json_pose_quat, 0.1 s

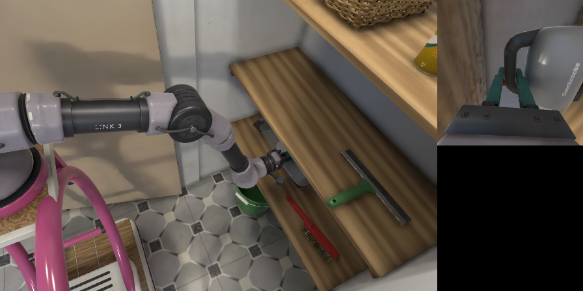R 139 -948 243, 0 -100 0, -1 0 -100, 25. Camera -220 -396 1069, 50 -27 -82, -41 -91 5
{"arm": {"position": [0.139, -0.948, 0.243], "rotation": [0.003, 0.001, -0.708, 0.706], "gripper": 0.025}}

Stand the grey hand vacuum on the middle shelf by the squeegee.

{"arm": {"position": [0.138, -0.948, 0.245], "rotation": [-0.004, -0.006, -0.706, 0.708], "gripper": 0.000}}
